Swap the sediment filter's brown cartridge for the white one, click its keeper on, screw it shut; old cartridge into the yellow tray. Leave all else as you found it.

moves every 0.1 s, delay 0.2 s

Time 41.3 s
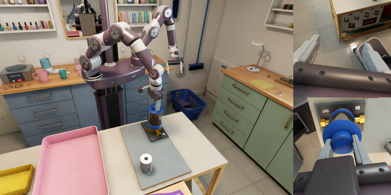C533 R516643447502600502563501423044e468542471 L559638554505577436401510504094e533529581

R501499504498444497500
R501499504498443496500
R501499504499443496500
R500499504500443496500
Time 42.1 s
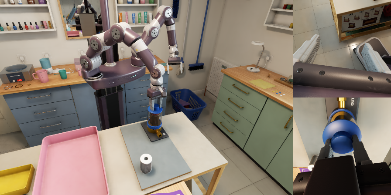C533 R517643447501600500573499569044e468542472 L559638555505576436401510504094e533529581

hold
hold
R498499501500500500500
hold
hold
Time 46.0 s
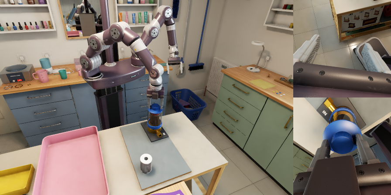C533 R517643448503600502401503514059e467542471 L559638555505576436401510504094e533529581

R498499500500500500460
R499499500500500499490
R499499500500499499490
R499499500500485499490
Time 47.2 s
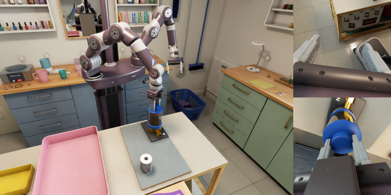C533 R516643448502600502458502409044e467542471 L559638555505576436401510504094e533529581

R501499501499443497500
R501499502499443498500
R501499502498443498500
R501499502498443497500
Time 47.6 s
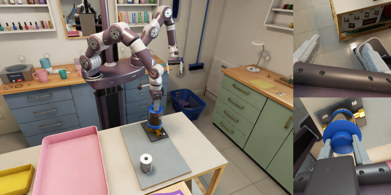C533 R516643447502600503539502408044e467542471 L559638554505577436401510504094e533529581

R501499503498444497500
R500499503498444496500
R500499503498443496500
R500499503498443495500
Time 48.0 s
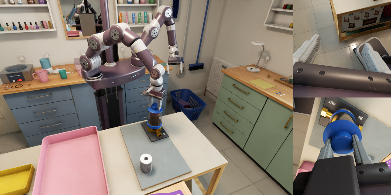C533 R517643447501600503594501466044e467543471 L559638554505577436401510504094e533529581

R500499503499443495500
R499499503499443496500
R499499503500443496500
R499499503501458496500
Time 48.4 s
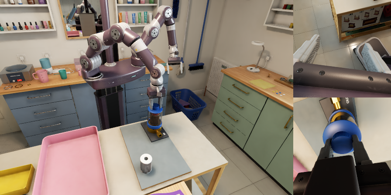C533 R517642447501600501588499547044e467543472 L559638555505576436401510504094e533529581

R499499503502480497500
hold
hold
R498499500500500500500
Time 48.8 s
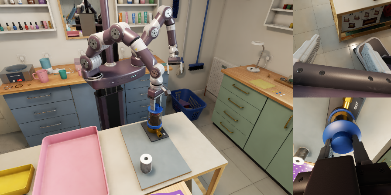C533 R517642447502600500564499577044e467542472 L559638555505576436401510504094e533529581

hold
hold
hold
hold
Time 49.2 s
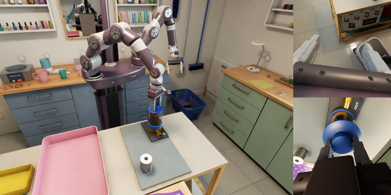C533 R517642447502600500564499577044e467542472 L559638555505576436401510504094e533529581

R498499501500500500515
hold
hold
R499499500
R499499501502511498500
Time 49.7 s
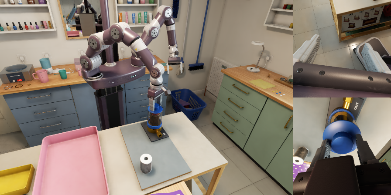C533 R517642447501600500564499577059e467542472 L559638555505576436401510504094e533529581

R499500502503533498500
R498500502502550500500
R498500501501556501500
R498499500501557501500
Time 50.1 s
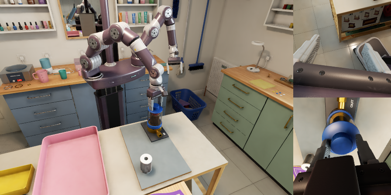C533 R517643448503600502589496545059e467542471 L559638555505576436401510504094e533529581

R499499500502557501500
R499499500502557501500
R498499500501557501500
R498499500501557501500
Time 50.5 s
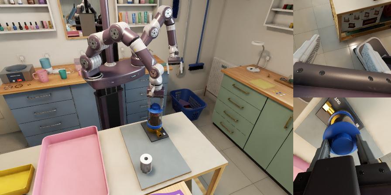C533 R517643448503600502593498464059e467542471 L559638555505576436401510504094e533529581

R498499501502557501500
R499499500502557501500
R499499500501556501500
R498499500501556501500
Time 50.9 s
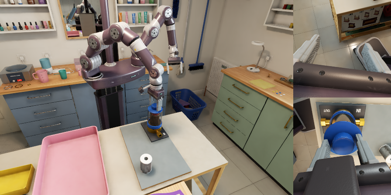C533 R517642448503600502537501407059e467542471 L559638555505576436401510504094e533529581

R498499500502557500500
R499499500502557500500
R498500500502557501500
R498500501502557501500
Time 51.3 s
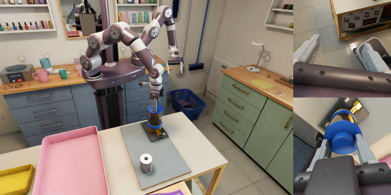C533 R517642448504600502456503410059e466542471 L559638555505576436401510504094e533529581

R499499500501557501500
R499499500501557501500
R498499500502557501500
R498499501502546500500
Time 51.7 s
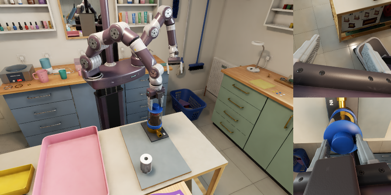C533 R517643448503600501404503472059e467542472 L559638555505576436401510504094e533529581

R499499500501524500500
R499499500500507500500
hold
hold
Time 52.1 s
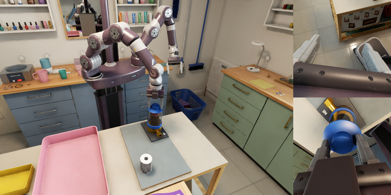C533 R517643448503600502401503514059e467542471 L559638555505576436401510504094e533529581

R498499500500500500460
R498499500500500500460
R498499500500500500460
R499499500500500500490
R499499500500489499490
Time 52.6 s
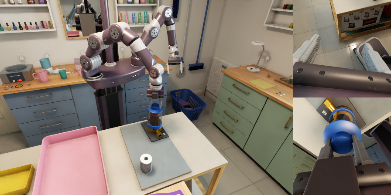C533 R517643448503600502401503514044e467542471 L559638555505576436401510504094e533529581

R499499500499468499490
R499499500498451499500
R499499500498444498500
R500499500498443498500
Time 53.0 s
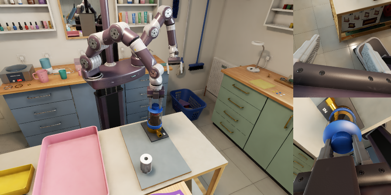C533 R517642448502600502401503484044e467542471 L559638555505576436401510504094e533529581

R500499500499443497500
R500499501499443497500
R501499501499443497500
R501499501499444498500
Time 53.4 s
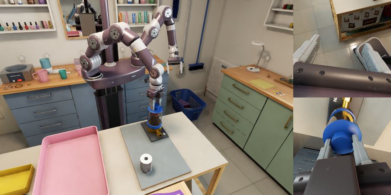C533 R517642448502600502445503416044e467542472 L559638555505576436401510504094e533529581

R501499501499444498500
R501499502499443497500
R501499502498443497500
R501499502498444497500
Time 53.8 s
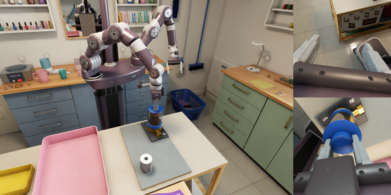C533 R516642447502600502515502401044e467543471 L559638554505577436401510504094e533529581

R500499503497444497500
R500499503497443496500
R500499503497443496500
R500499503498443496500
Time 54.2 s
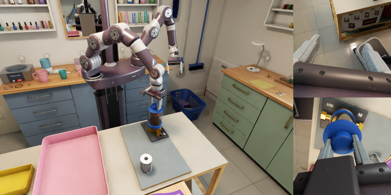C533 R517642447501600503583501444044e467543471 L559638554505577436401510504094e533529581

R500499503499443496500
R499498503500454496500
R498496502500475496500
R499496501
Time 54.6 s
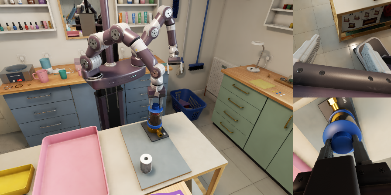C533 R517642447501600501595499532044e467543472 L559638555505576436401510504094e533529581

hold
hold
hold
R500498501
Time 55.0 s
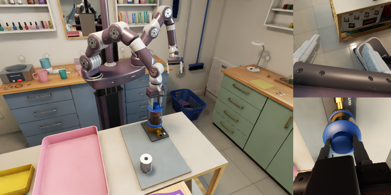C533 R517641448502600502590497544044e466542472 L559638555505576436401510504094e533529581

R499492501500504498500
R497480502500512496500
R493467503499516493500
R486455505497516490500
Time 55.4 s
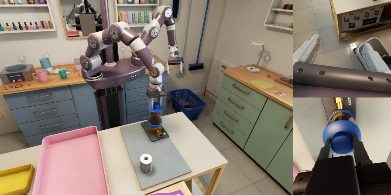C533 R517641448502600501590497543044e466542472 L559638555505576436401510504094e533529581

R483449505496516489500
R484448505497517490500
R486454503500518492500
R487465501502519496500
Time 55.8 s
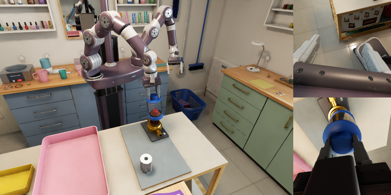C533 R513624449516599496597485521044e452528479 L559638555505576436401509504094e533529581

R482479499503519498500
R474493498504519499500
R463507499504520499500
R455519499503520499500
